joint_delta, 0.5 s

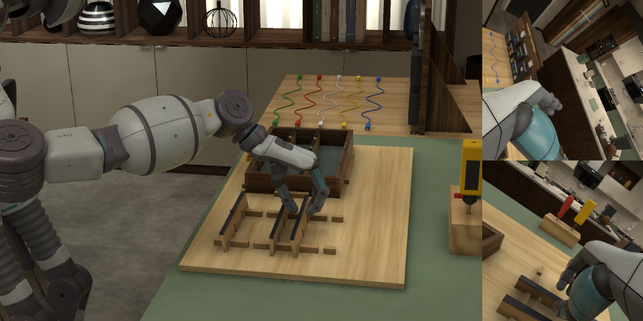R joints 76 40 -72 99 30 -63 57, 803 -118 77, 14 1 -99, 98 10 14, 18, tips 21 39 153, 29 77 154, 5 77 154. L joints 2 144 39 127 -113 55 20, 677 141 657, 84 -49 -21, -39 -83 40, 119, tips 21 14 152, 30 -130 154, 6 -130 154. Torso joints 523. Camera 1195 -1586 807, -31 87 -38, 95 32 -3

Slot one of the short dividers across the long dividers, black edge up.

R487500490494473521517500t500500500i500500500m500500500 L500501500500500501501500
